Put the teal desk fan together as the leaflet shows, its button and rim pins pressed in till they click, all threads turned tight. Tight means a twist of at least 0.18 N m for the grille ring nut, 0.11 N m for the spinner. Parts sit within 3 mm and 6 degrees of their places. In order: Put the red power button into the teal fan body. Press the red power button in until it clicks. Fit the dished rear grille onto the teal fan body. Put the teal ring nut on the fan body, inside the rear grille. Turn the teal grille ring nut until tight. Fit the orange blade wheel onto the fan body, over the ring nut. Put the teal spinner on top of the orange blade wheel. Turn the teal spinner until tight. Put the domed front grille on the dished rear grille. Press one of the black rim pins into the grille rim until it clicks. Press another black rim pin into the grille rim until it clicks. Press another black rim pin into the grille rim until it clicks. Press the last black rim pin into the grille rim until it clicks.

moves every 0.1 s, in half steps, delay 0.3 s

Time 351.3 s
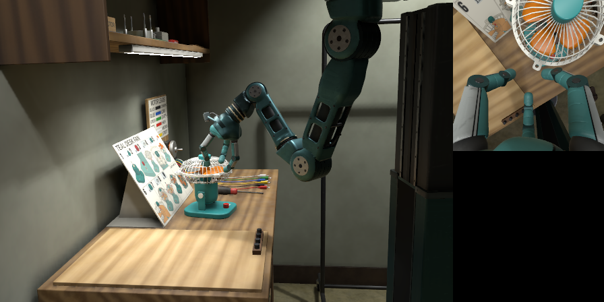C511 R495574584474595519593519532052t500466653i530517652m471517653e559567543

R567548422486484473500
R559542437484486471500
R550534451486488473500
R532524467489492480500
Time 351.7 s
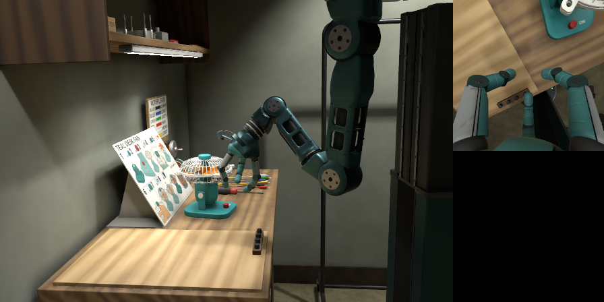C511 R509585564479597513590513542052t500466653i530517652m471517653e574571527

R519514482493496490500
R510506490496498496500
R506504495499500496500
R503502497
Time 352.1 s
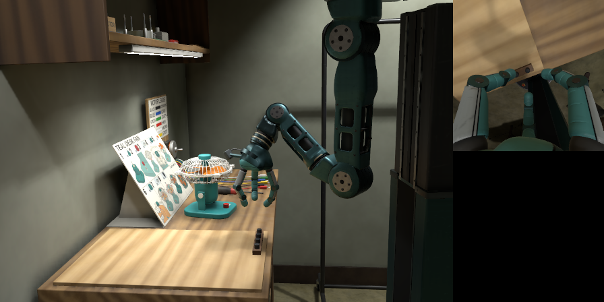C511 R520593552497600502587502550052t500466653i530517652m471517653e578571523

R501500499499500499500
hold
hold
Rt500504499i498499500m503498499
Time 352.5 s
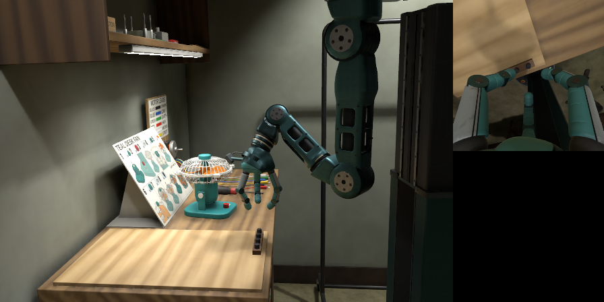C511 R521594551500600500587500550052t500466653i530517652m471517653e579571523

Rt500510499i493496500m508495499
Rt500509500i492496500m507496500
Rt500504499i495497499m505497499
Rt500501500i499499500m501500500
Rt500503500i496498500m503498500
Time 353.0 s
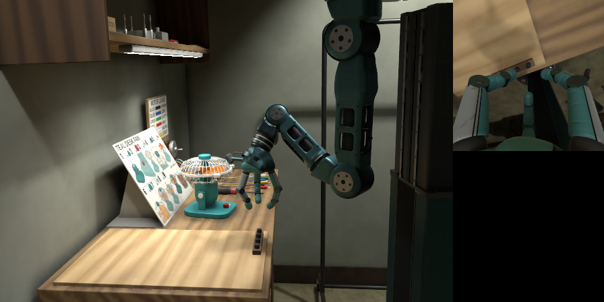C511 R522594551500600500586500550045t500470652i528516652m473515652e579571523

Rt500505499i495497498m505497498
Rt500501500i499499500m501500500
Rt500501500i499499500m501499500
Rt500505499i493496498m506496498
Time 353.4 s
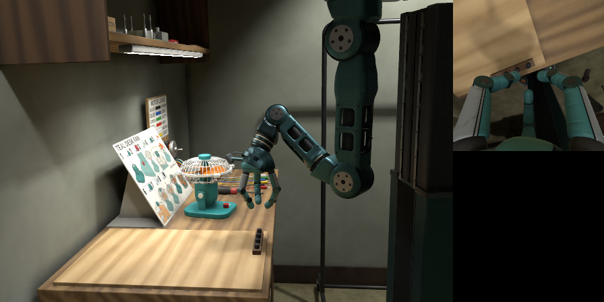C511 R521594551500600500586500550034t500475652i523513652m478513652e579571523

Rt500499500i500500501m499500500
Rt500504499i495497498m505497498
Rt500497501i503502502m497502502
hold
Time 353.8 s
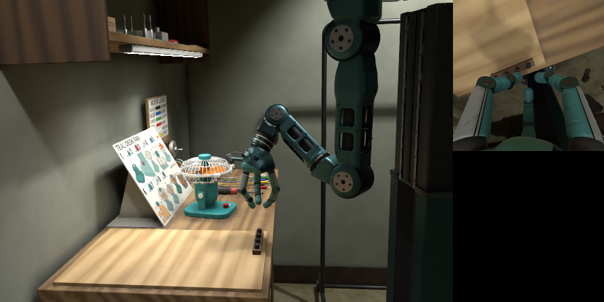C511 R521594551500600500586500550026t500479652i518511651m482511651e579571523

R500502500
hold
R500504500
R500520500
R500540500
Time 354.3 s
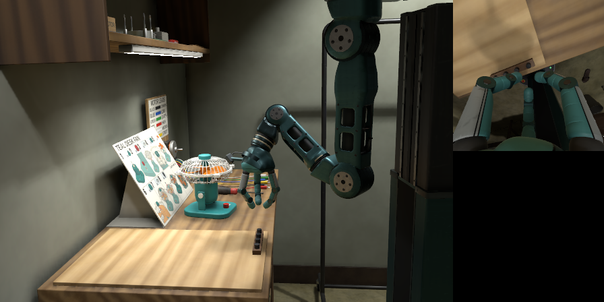C511 R521594551500600500586500550027t500478652i519511653m481511652e579571523

R500562500
R501574499501498501500
R501560499
R500534500
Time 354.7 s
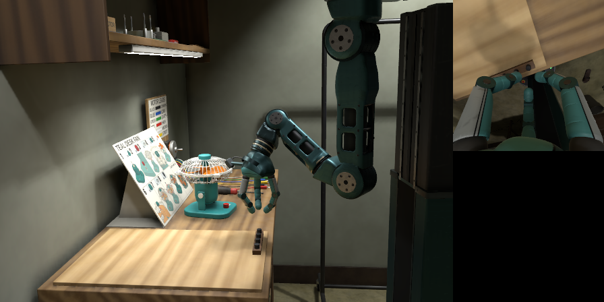C511 R521599551501600500587500550028t500478652i519511653m481511652e580571521

R500518500
R500510500
R500506500
hold
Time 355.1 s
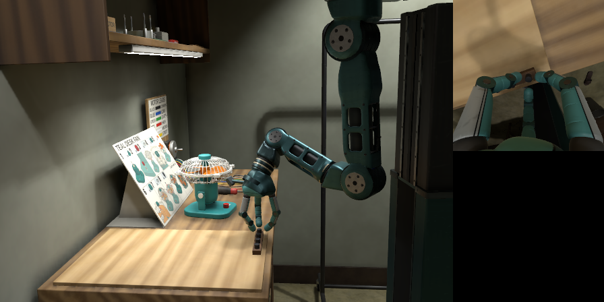C511 R522611551500600500586500551028t500478652i519511653m481511652e584571518

hold
hold
R497500503
R496498504
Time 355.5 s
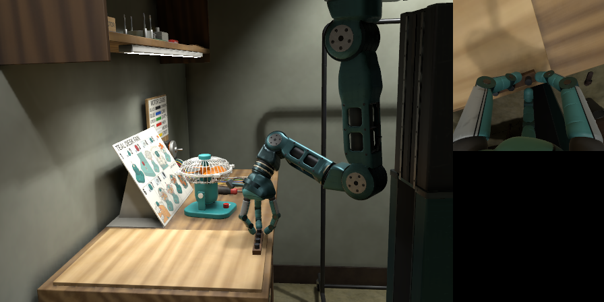C511 R522613551500600500586500551028t500478652i519511653m481511652e585571517

hold
hold
hold
Rt500504500i495497500m504498500
hold
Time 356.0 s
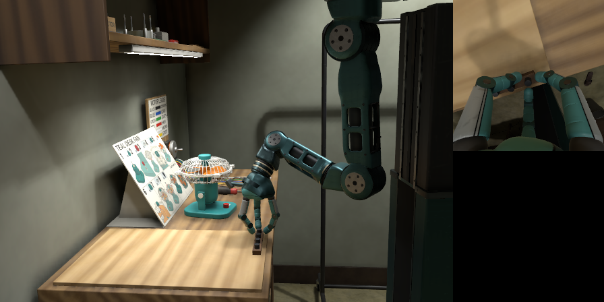C511 R521612551500600500586500551028t500478652i519511653m481511652e584571518

Rt500504500i495497500m504497500
Rt500504500i495497499m504497500
R500502500t500504500i495497500m504497500
Rt500504500i495497500m505497500
Rt500504500i496497500m505497500
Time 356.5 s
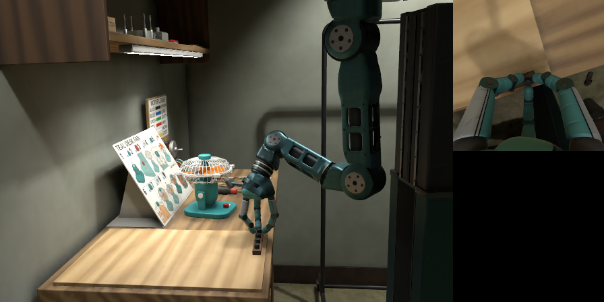C511 R521612551500600500586500551018t500482652i514508653m485509653e584571518

Rt500504500i499500499m500500499
Rt500501499i496498498m504498498
Rt500504497i491495495m508495495
Rt500507496i488493493m513493493
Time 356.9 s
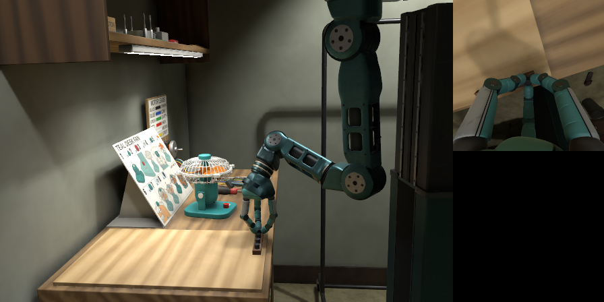C511 R521613551500600500586500551011t500486653i511506654m488507654e584571518

Rt500508496i488493493
R500496500
R499480499
R494458503
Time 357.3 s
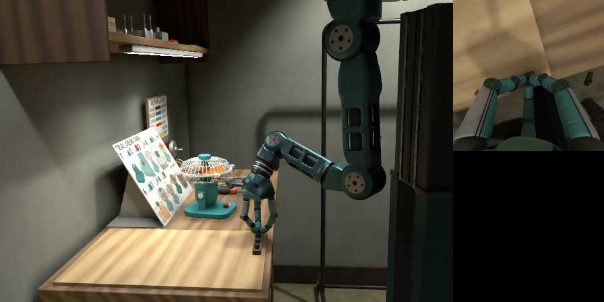C511 R521613551500600500586500551009t500486652i510506653m488507652e584571518

R480436513500502500500
R459424527
R433428546499502499500
R415436562499504499500
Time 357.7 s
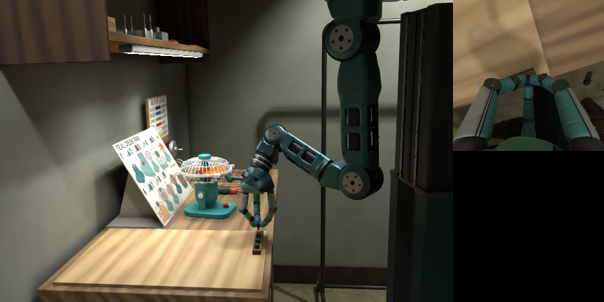C511 R520606552500600500586500551009t500487652i510506652m488507652e583571519

R408438569500504500500
R407440570500504500500
R409440573500504500500
R411438577501504501500
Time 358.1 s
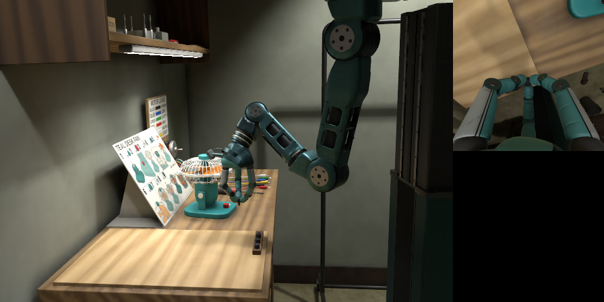C511 R505591563500600500587500549009t500487652i510506652m488507652e566570534

R412440579501504501500
R412446581500504503500
R413454586500504503500
R417464587501504501500
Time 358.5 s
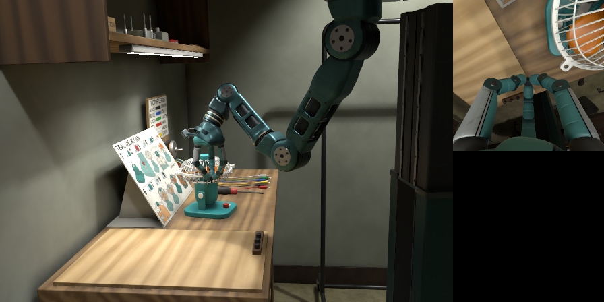C511 R488579577501600500589499546009t500487652i510506652m488507652e544560551

R427480581501504501500
R442498567
R460508545503502503500
R479512525
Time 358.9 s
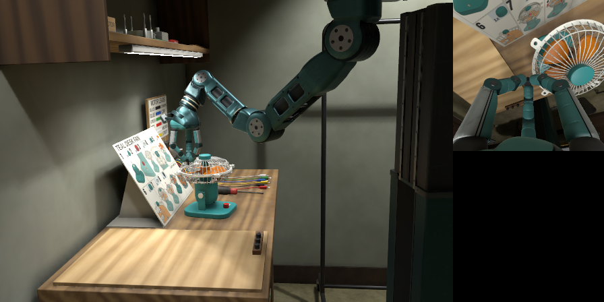C511 R467568598501600499590500543009t500487652i510506652m488507652e528542566

R490510512
R495506507
R497504503
R499502501
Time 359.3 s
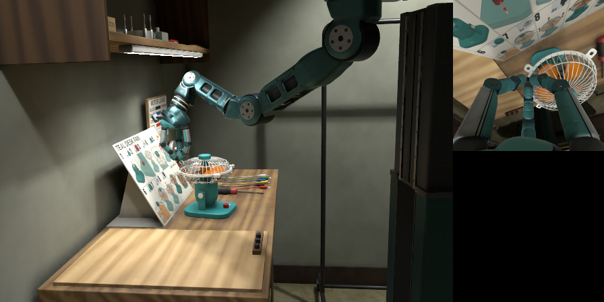C511 R459570607500600499591500542009t500487652i510506652m488507652e523530572

hold
R500500500
hold
hold
R500516500t500514493i481489488m519488488
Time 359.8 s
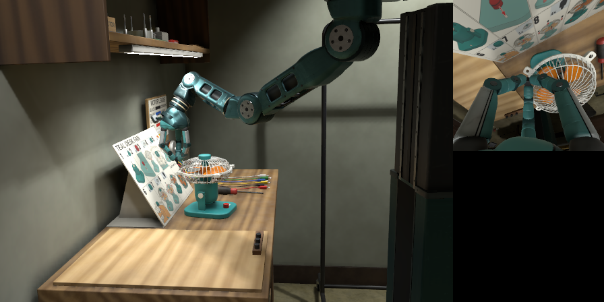C511 R459570608499600500591501542009t500487652i510506652m488507652e522530573

R499530499t500522487i472484478m529483478
R499532499t500524485i469483475m531482475
R500526500
R501518499m531482475
R503510500
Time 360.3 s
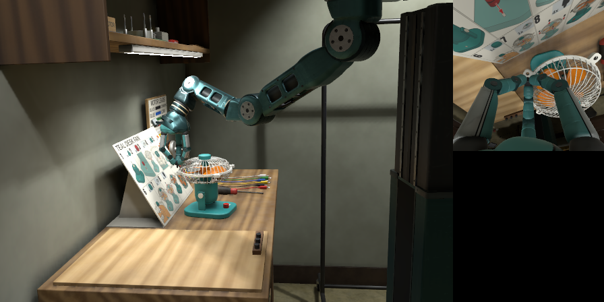C511 R458574608499600500591501542007t500487651i509505652m489506652e523530572

R503508500t500519489i476487482m525485481
R503512500t500518490i477487484m524485483
R501518499500500497500t500520488i474486480m527484479
R501522499t500523486i471484477m530482476
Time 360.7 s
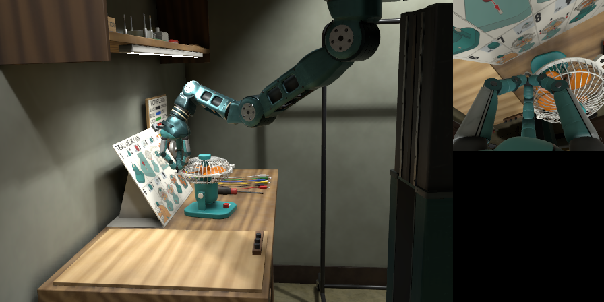C511 R459578608499600500591501542007t500488651i508505652m489506652e523532572

Rt500524485i470483475m531481474
R503518500
hold
hold
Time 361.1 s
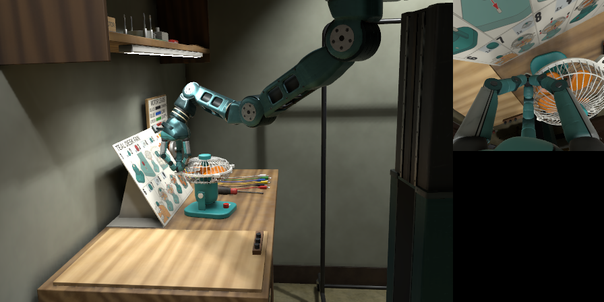C511 R459579608499600500591500542007t500488651i508505652m489506652e523532572

R501522499
R504528499
R504532499
R504536499
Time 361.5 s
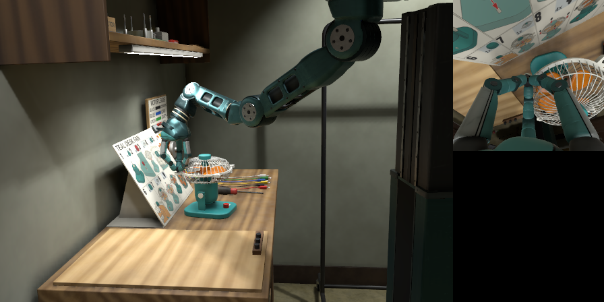C511 R459579608499600500591501542006t500488651i508505652m489506652e523532572

hold
R504532499
R501518499
R500508500
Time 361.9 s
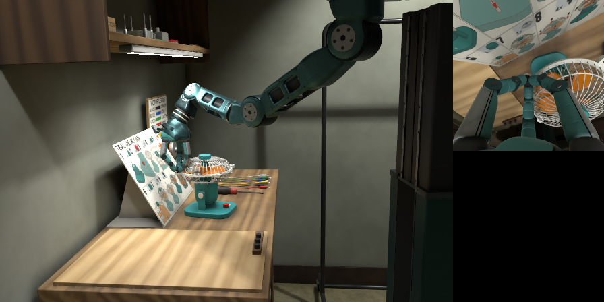C511 R459580608499600501591501542006t500488651i508505651m489506651e524532572

R500504500
R500502500
R501502501
hold
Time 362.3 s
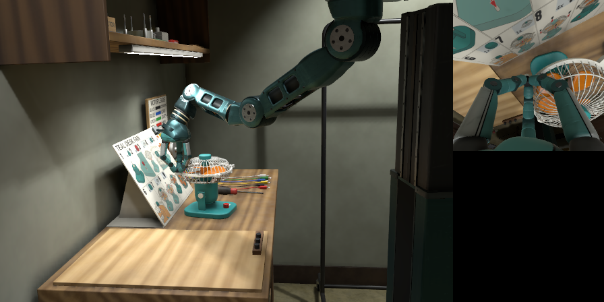C511 R459580608500600500591500542006t500488651i508505651m489506652e523532572

hold
Rt500512493i483490489m517490489
R500502500t500499500i499500500m501500500
Ri501500500m499500500
R500502500t500499500i501501500m499501500
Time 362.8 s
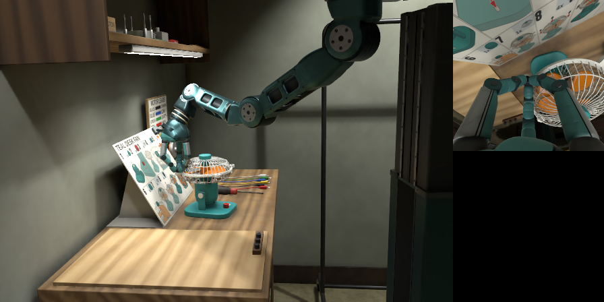C511 R459580608500600500591500542007t500487651i508505652m489507652e523532572

Rt500499499i501501499
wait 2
Rm499500500
R500492500
R500476500
R505458490501500504500
R515444472505498509500t500500501i503502501
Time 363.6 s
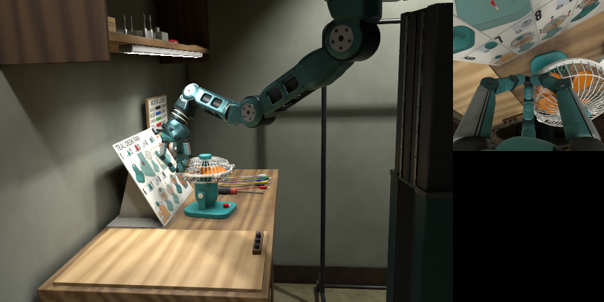C511 R459580608500600500591500542012t500484651i511506652m487507652e523532572

R529460452511496515500m499501500
R539494434513494520500t500499501
R550520421513492523500t500499501
R559530413513492523500i501501500
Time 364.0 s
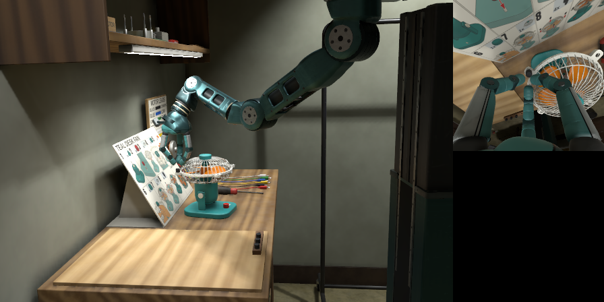C511 R460574606498600501591501542013t500484651i511506651m486508652e525535570

R567534408512492522500
R573534408509490516500
R576534408505490512500
R577534412501490504500
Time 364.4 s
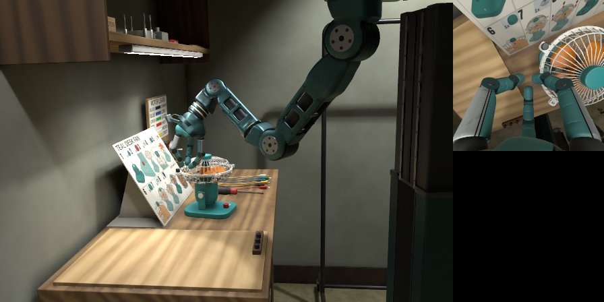C511 R470573589480597512587512548016t500483652i514508652m485508652e539556555

R580536418497490497500
R582536424493490490500
R584534425492490483500
R585534430490488477500
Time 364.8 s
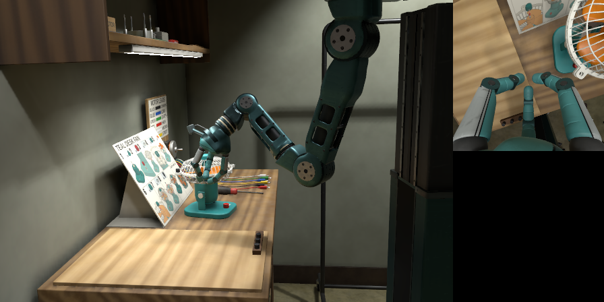C511 R486581569470594515582517555017t500483652i514508652m485508652e560568537

R583534437488490473500
R573528449490492471500
R560522461491494473500
R541516476494496481500
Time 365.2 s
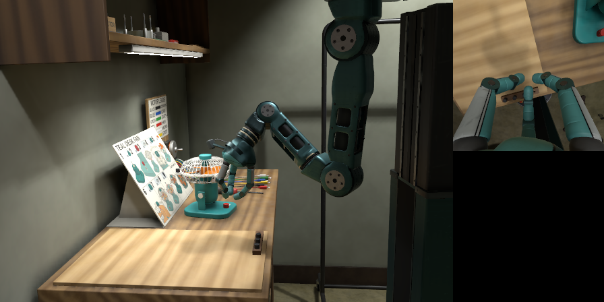C511 R505588552479597508579512561017t500483652i514508652m485508652e575571526

R523510487495496488500
R513504493497498494500
R507502496
R503502497499500499500
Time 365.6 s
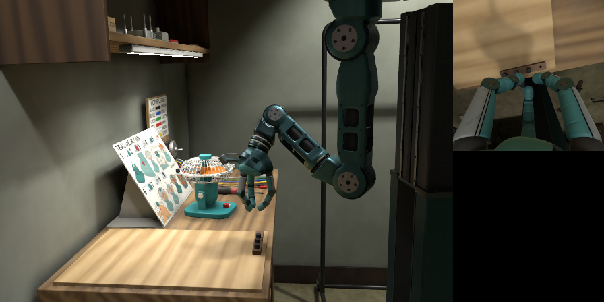C511 R518593543496600502577502564017t500483652i514508652m485508652e580571522

hold
R499500501
hold
hold
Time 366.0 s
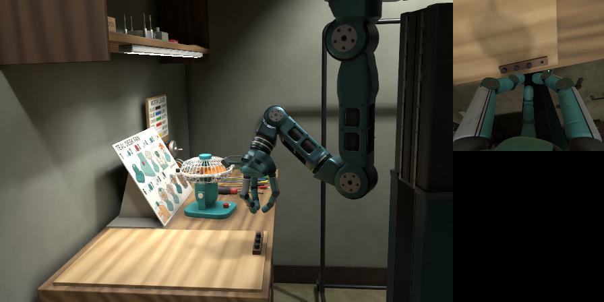C511 R521594541500600500576500565017t500483652i514508652m485508652e581571521

hold
R499520501t500495500i505503500m495503500
R497544503
R497564506501502499500
